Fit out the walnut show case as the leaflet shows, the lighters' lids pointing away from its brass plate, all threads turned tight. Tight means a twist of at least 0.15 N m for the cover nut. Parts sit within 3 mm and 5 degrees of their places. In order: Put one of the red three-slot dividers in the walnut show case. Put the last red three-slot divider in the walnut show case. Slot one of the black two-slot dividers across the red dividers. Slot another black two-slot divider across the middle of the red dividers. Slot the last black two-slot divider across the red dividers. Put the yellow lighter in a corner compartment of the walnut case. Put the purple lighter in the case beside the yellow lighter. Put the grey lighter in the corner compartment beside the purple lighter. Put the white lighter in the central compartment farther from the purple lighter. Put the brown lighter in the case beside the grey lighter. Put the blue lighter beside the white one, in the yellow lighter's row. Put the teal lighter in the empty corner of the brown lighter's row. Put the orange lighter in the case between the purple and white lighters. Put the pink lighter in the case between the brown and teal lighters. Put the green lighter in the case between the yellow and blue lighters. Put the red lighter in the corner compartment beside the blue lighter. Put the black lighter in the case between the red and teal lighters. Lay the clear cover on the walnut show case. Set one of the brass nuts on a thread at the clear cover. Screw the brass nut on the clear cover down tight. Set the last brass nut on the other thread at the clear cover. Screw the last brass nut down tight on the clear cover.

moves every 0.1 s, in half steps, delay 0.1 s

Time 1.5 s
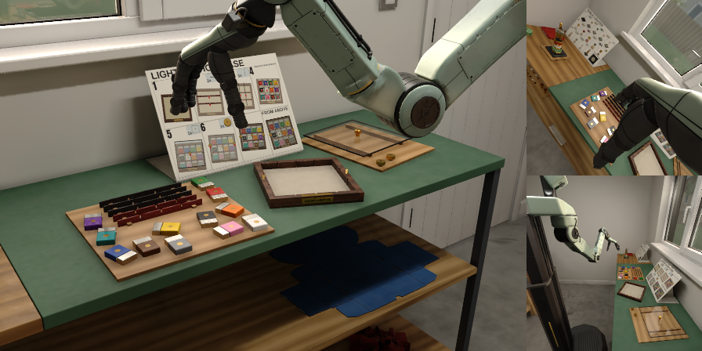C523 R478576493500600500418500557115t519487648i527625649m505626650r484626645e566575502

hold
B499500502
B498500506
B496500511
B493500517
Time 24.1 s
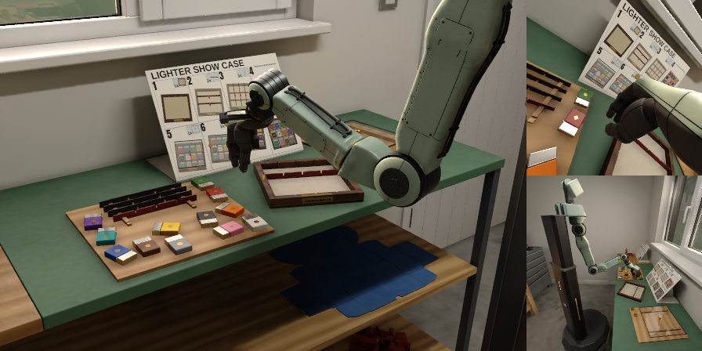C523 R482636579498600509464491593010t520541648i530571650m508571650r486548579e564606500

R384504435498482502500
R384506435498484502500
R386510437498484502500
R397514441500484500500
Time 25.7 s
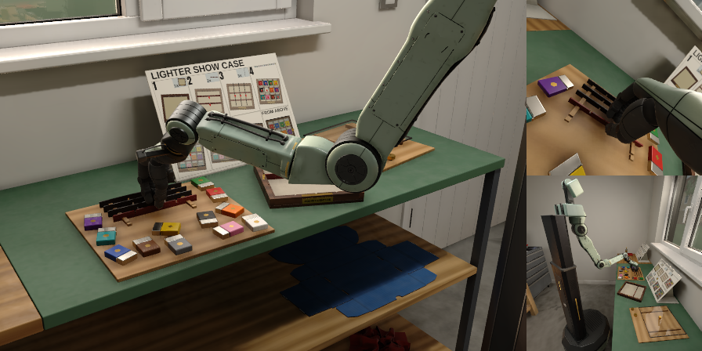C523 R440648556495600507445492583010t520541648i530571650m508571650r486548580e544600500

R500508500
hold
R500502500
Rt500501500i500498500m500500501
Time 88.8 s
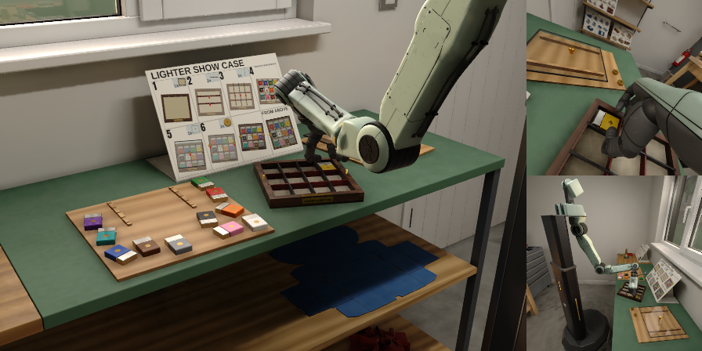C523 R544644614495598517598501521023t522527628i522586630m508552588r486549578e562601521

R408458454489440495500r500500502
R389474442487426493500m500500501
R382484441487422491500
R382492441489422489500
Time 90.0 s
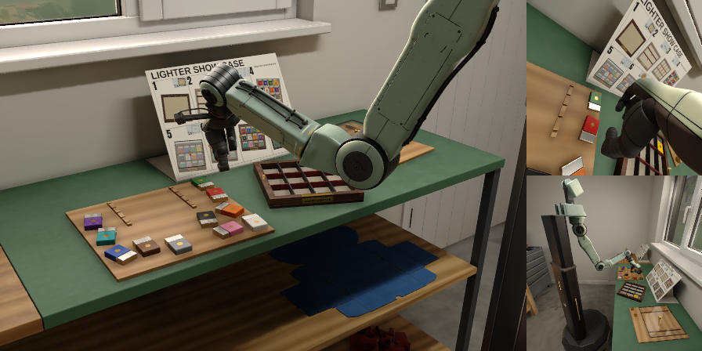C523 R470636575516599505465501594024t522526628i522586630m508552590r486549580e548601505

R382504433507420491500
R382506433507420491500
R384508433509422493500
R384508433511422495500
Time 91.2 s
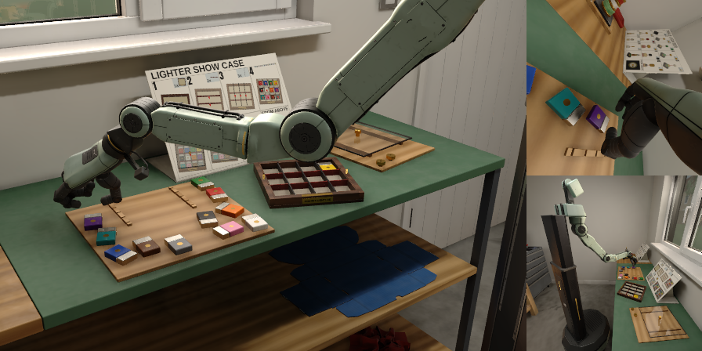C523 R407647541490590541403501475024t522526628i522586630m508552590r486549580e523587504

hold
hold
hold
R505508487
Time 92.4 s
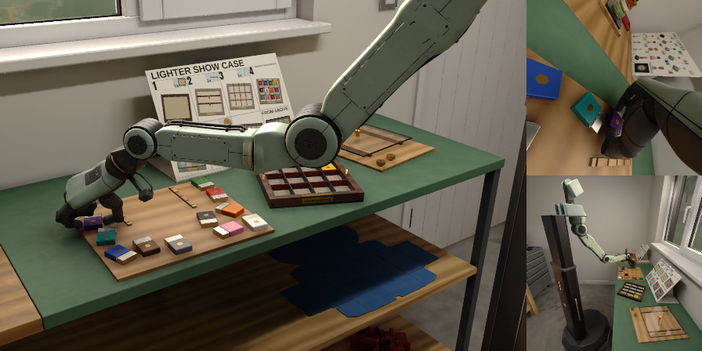C523 R409654536489591541403500474024t522526628i522586630m508552590r486549580e525589502

hold
R500500500t500502500i500498500
Rt501505500i501495500
hold
Rt500504500i500495500
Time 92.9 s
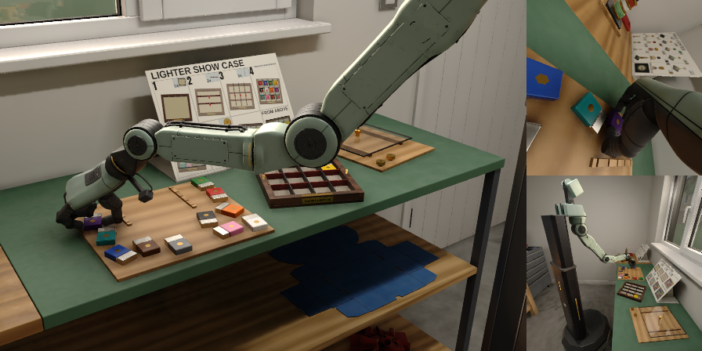C523 R409654536489591541403500474019t522529629i523582631m508552590r486549580e525589502

Rt500501499i500498499
Rt501507498i501492497m500500497r500500497
Rt501513496i502487494m500500496
Rt501514495i502486494r500500496
Rt502516495i503485494m500500496r500500497
Rm500500496r500500497
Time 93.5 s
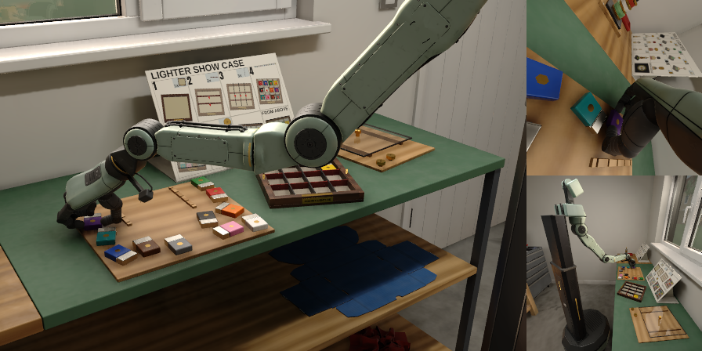C523 R409654536489591541403500474018t522530629i523581630m508553586r486549576e525589502

Rr500500497
R500502500t501516494m500500496r500501497
Rm500500496r500501497
R500496500r500501497
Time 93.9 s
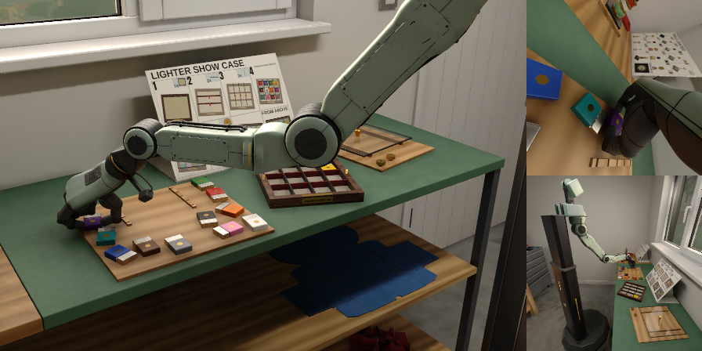C523 R409654536489591541403500474018t522530629i524582630m508553580r486550572e525589502

R502472502m500500497r500501497
R507442505
R532432514498502500500m500501498r500501498
R557438524496502498500
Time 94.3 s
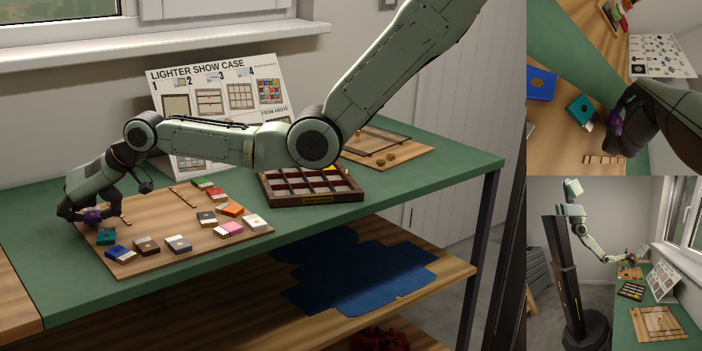C523 R410646536489591541403499474018t522530629i524582630m508553577r486551569e529591502

R579450535494502497500
R598466547492502497500
R615482555491502495500
R621490556491502495500
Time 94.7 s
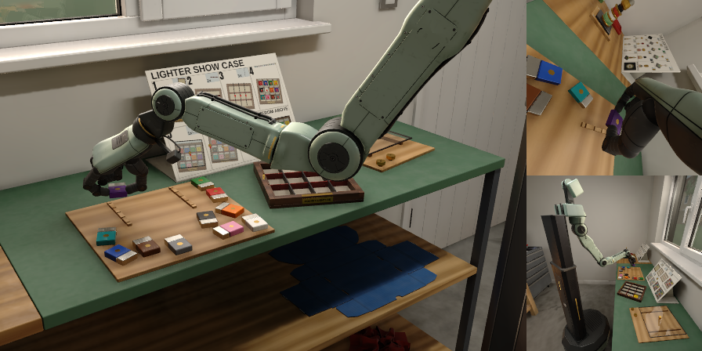C523 R429636544490593536403499475018t522530629i524581630m508554576r486551568e543599504

R621492556489502495500
R621496556489502495500
R619496557491504495500
R619498555491504495500
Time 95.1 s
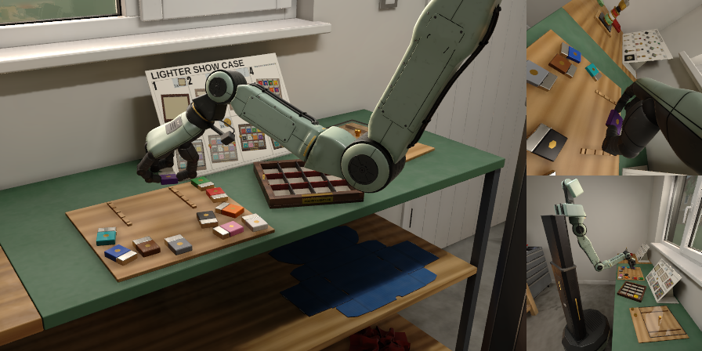C523 R455635556492595530403499476018t522530629i524581630m508554576r486551568e558604505

R621498555489502495500
R621500556489502495500
R621500556491502495500
R621502555489502495500
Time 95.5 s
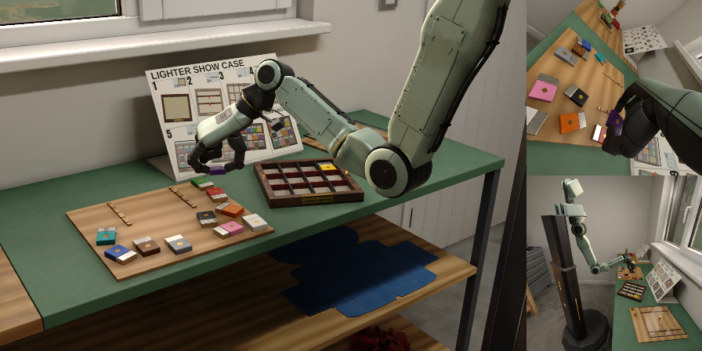C523 R485634569494597522402499478018t522530629i524581630m508554576r486551568e568606505

R621502556489504495500
R621506556491504495500
R621506555491502495500
R621508555489502495500
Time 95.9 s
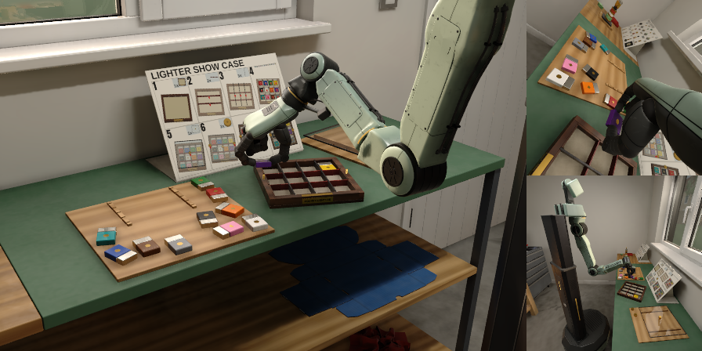C523 R508635580495599516402499480018t522530629i524581630m508554576r486551568e574606509

R621508556489502495500
R621510556491502495500
R615512553491502495500
R604516548491502495500
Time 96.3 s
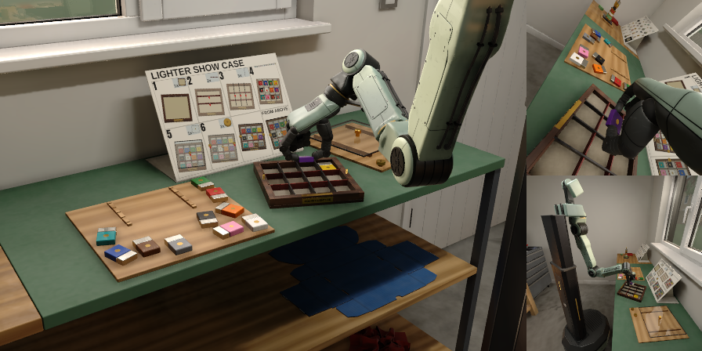C523 R534637591497600509402499481018t522530629i524581630m508554576r486551568e580604517

R581522537494502497500
R545528521
R517526508t503516493m500501499r500501499
R504512502500500496500
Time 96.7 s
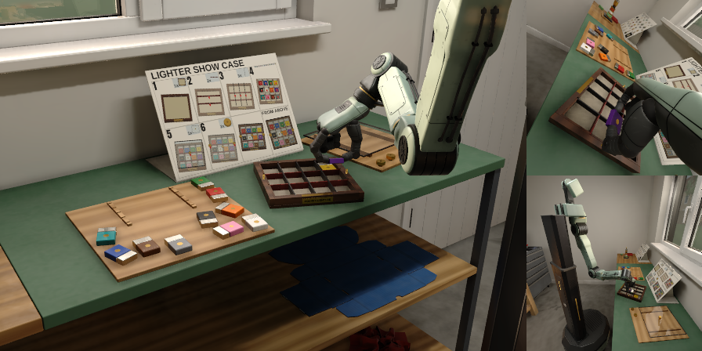C523 R548642597498600505402499482018t522530629i524581630m508554576r486551568e583603521

hold
hold
hold
R502506504
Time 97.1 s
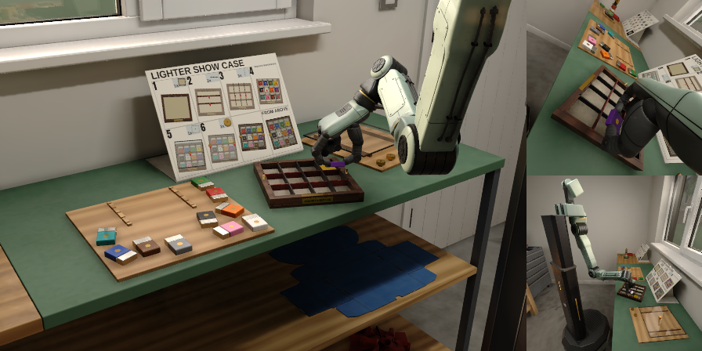C523 R548643598499600505402500482019t524530629i524581630m508555576r486552567e583603521

R501514508500498500500
R501518506
R500520502502498500500
R500522500
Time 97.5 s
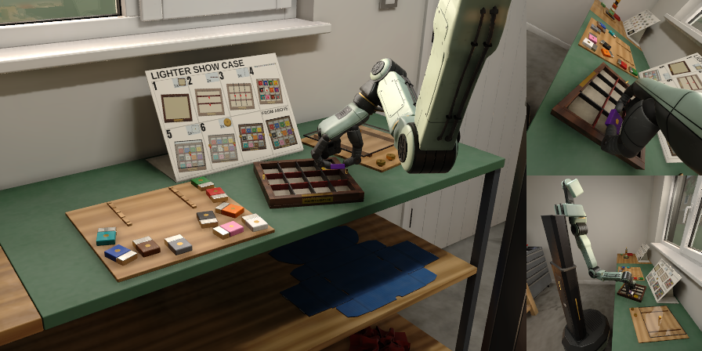C523 R549646599499600505402500481019t524530629i524581630m508555576r486552567e583603522

R500520498
R500514498
R500510500t500512495i501488496
Rt500504499i500496499
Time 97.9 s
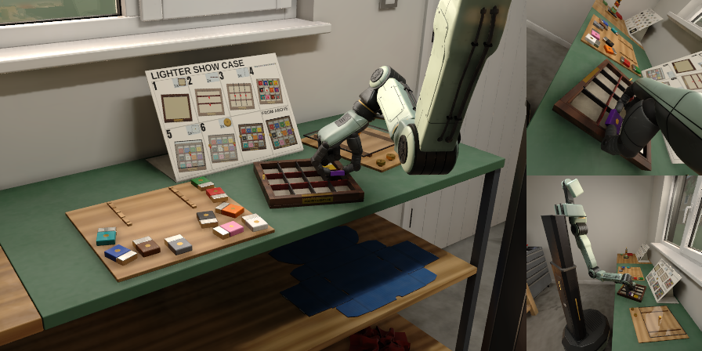C523 R549650599499600506402500480019t524530629i524582630m508555576r486552567e583603521

R500502500t500499500i501500500
Ri501501500
Rt500499500
Rt500499500i500502500
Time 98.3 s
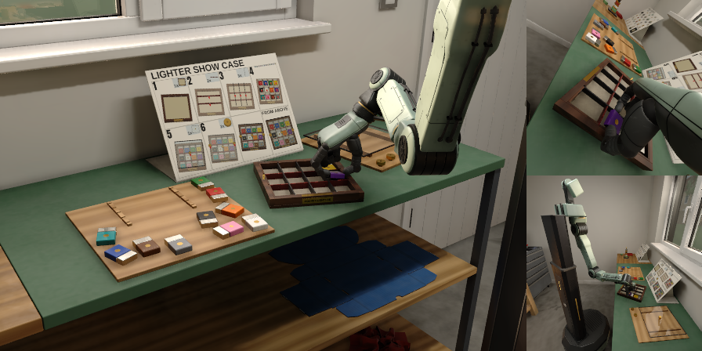C523 R549651599499600506402500480020t524529629i524582631m508555576r486552567e583603521

Rt500497500i499503500
hold
Rt500497500
R500494500
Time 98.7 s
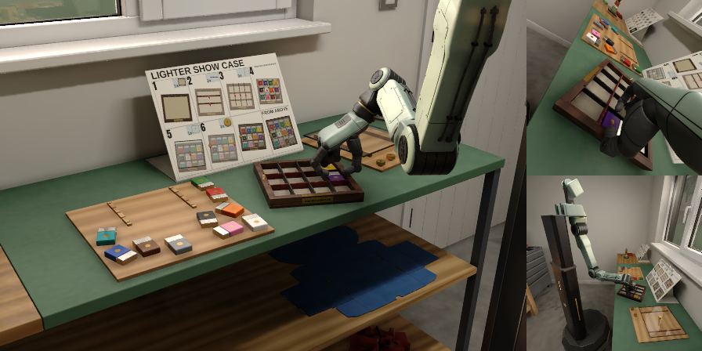C523 R549651599499600506402500480024t524527629i523585631m508555576r486552567e583603521

R498470498
R489448489498498500500
R457446463496494498500t499501500i500501500m500499506r500498505
R426458436496492498500m500498509r500499506
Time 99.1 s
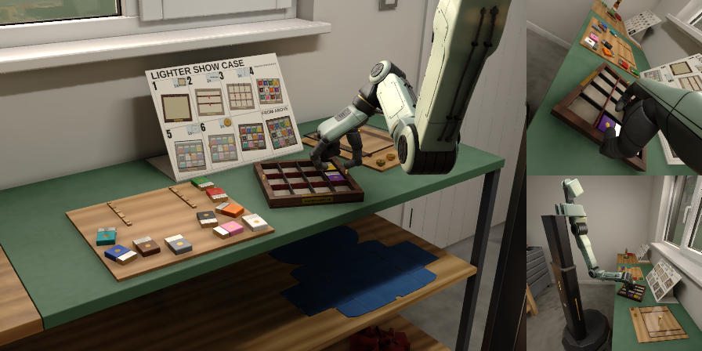C523 R546643597499600505402500479026t524525629i523585631m508555576r486552567e581603521

R408474420496490498500t498501500i499501500m500498509r500499506
R402486415496490498500m500499508r500499506
R402492415494488501500r500499505
R404496416494488501500m500500504r500498505
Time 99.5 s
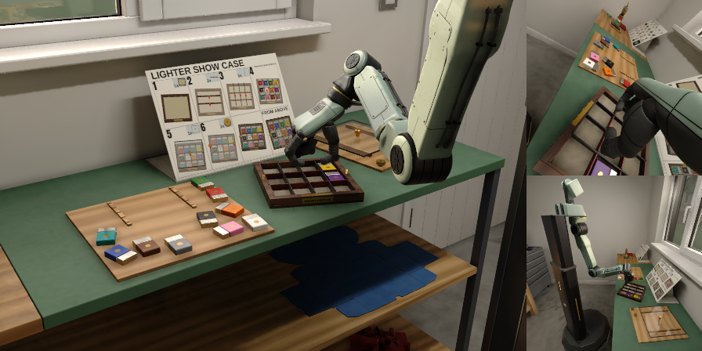C523 R526637579501600503404502472024t522526629i522586630m508552587r486550575e576606512

R404498416494490501500
R402498415494490501500
R402500415494488501500
R402502415496488500500
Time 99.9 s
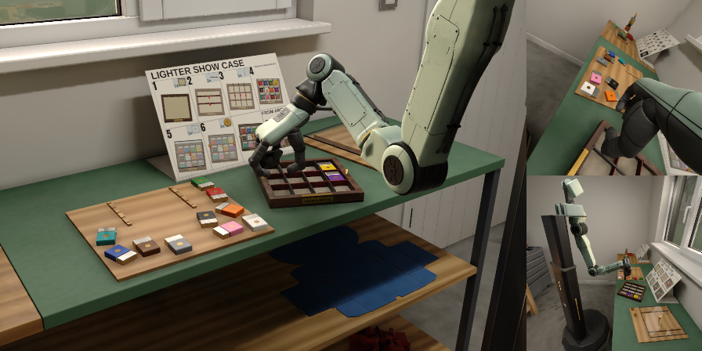C523 R505637561502600499407502464024t522526629i522586630m508552590r486548579e571606507

R404502416496490500500
R404504416494490503500
R402506415494488503500
R402508415494488501500
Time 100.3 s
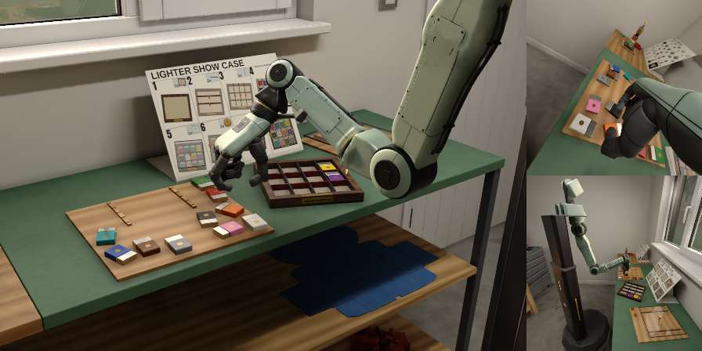C523 R481637540503600496411501455024t522526629i522586630m508552590r486548579e564606504

R402510417496490500500
R404514418496490500500
R415522427496490500500
R431530440496494502500
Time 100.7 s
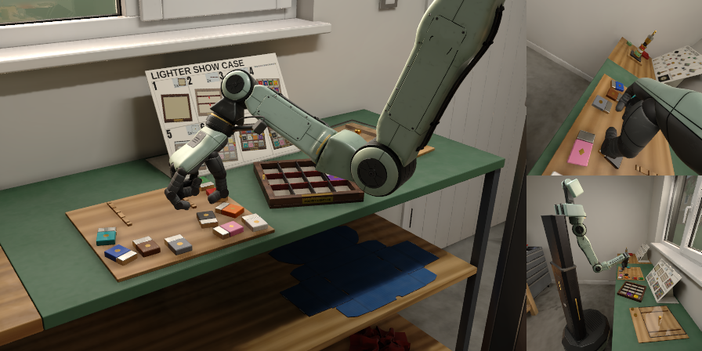C523 R463640524505600494414502449024t522526629i522586630m508552590r486548579e553603504

R460536464496496502500
R486534487
R498522500
hold
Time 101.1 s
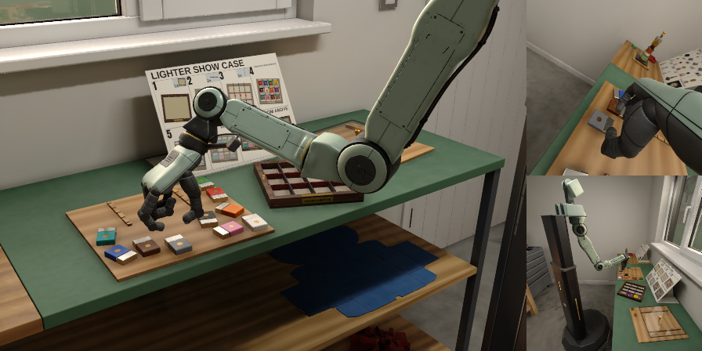C523 R456647518505600493416501446024t522526629i522586630m508552590r486548579e551602503

hold
hold
R500514496
R501526494
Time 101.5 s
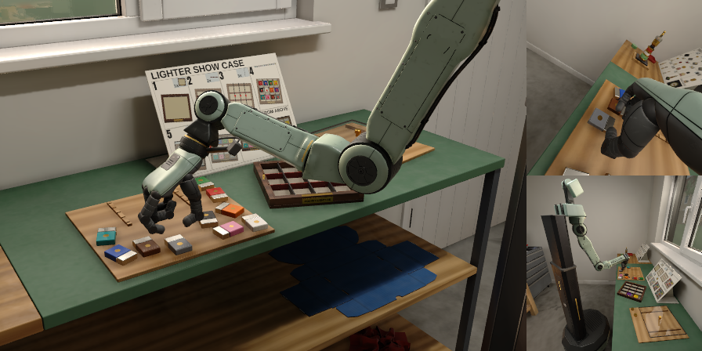C523 R456647518505600493415500447024t522526629i522586630m508552590r486548579e551602503

R502526496500498500500
R500520500
R500512500
R500508500
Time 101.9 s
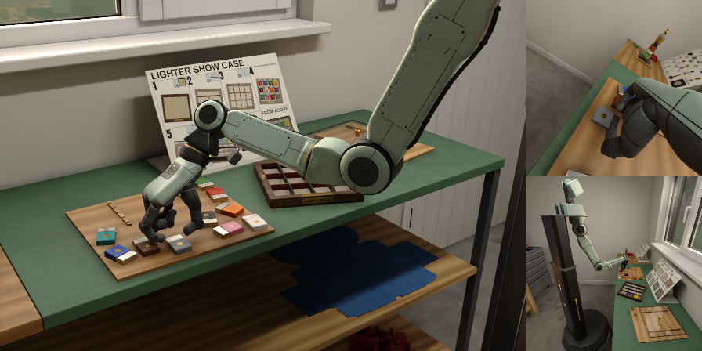C523 R456653517505600493416500446024t522526629i522586630m508552590r486548579e552603502

hold
R500500500
Rt500502500i500498500
Rt500505500i501495500
hold
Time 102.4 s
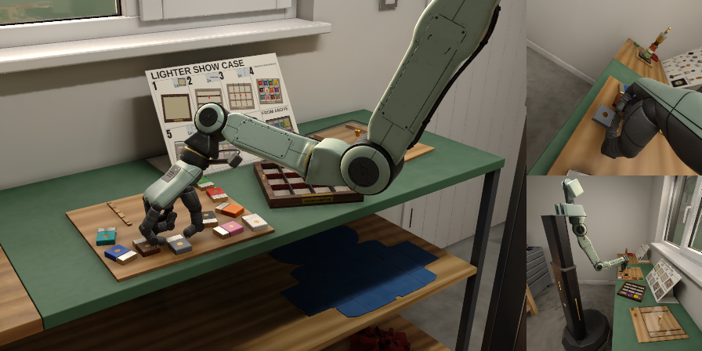C523 R456653517505600493416500446023t522527629i522585630m508552590r486548579e552603502

Ri501495500
Rt500502499i500495500
Rt500501499i500496499
Rt501508497i502491496m500500497r500501497
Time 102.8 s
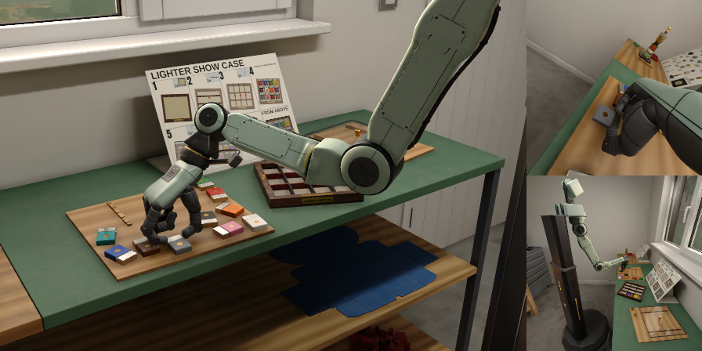C523 R456653517505600493416500446018t522529629i523581631m508552590r486548579e552603502

R500502500t502515494i503486493m500500496r500500496
Rt502517493i503484492
Rt502519493i503482492m500500496r500500497
Rt501519493m500500496r500500497
